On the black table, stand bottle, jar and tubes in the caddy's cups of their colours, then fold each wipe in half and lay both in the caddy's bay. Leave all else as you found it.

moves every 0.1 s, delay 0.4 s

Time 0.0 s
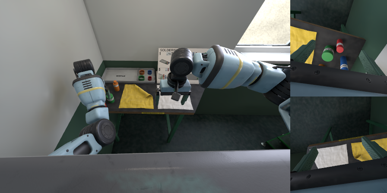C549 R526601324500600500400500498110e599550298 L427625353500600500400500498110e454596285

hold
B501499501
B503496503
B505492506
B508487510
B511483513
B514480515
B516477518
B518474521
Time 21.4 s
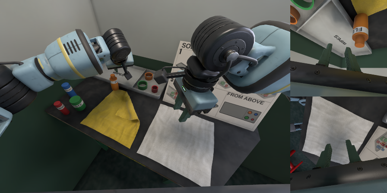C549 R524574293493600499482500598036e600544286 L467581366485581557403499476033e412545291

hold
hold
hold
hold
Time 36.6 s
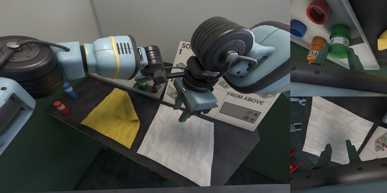C549 R524574293493600499482500598036e600544286 L493595361482584552405500468045e438532293

hold
hold
hold
L500495500
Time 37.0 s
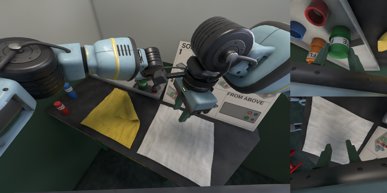C549 R524574293493600499482500598036e600544286 L493595361482584552405500468053e438532293

L500485500e498489498
Re501500500 L498473499e497482498
L496462499500499500500e494478496
L485464496500496500490e486479496
L467476491500491500500e474482496
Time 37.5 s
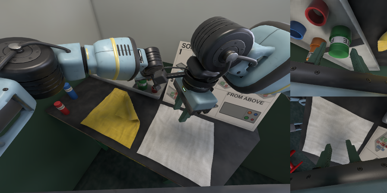C549 R524574293493600499482500598036e600544286 L493594361482584552405500468061e438530293

L453490487501488501500e465486495
L448496486501487501500
L449498486500486501500
L449499486500486501500
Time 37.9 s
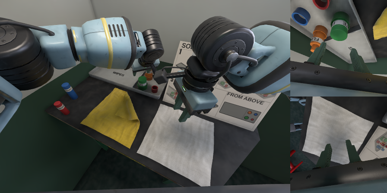C549 R524574293493600499482500598036e600544286 L488580359480584551407500464051e432522292

L449499486500486501500e467494490
L448499485501486501500e466492487
L449498485501486501500
L449499485500486501500
